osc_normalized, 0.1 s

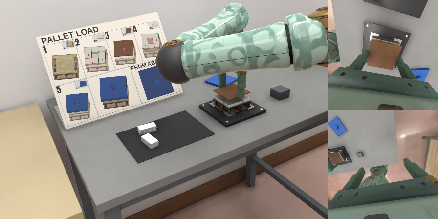R 425 -181 345, 0 0 -100, 0 -100 0, 110. L 428 206 78, 0 0 -100, 100 -2 0, 79. Camera -325 794 539, 79 -37 -48, -47 -88 -9

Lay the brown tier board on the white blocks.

[0.000, 0.000, 0.000, 0.000, 0.000, 0.000, -1.00, 0.001, 0.001, -0.023, 0.000, 0.000, 0.000, -0.33]
